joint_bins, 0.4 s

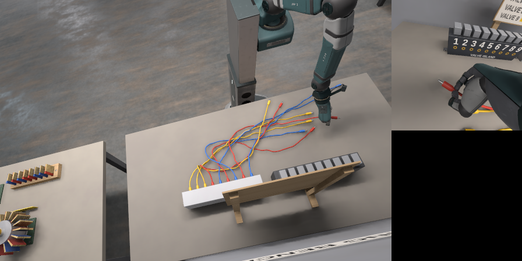R joints 72 57 118 -24 52, 241 -449 896, 48 7 -88, -38 -88 -28, 0, tips 19 36 107, 19 52 108, 7 46 63. Torso joints 817. Base. Camera -331 -909 2004, -9 45 -89, 97 -16 -18

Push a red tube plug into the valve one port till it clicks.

131 127 113 161 181 0 128 128 128 128 128 128 128 128 128 128 128 128 128
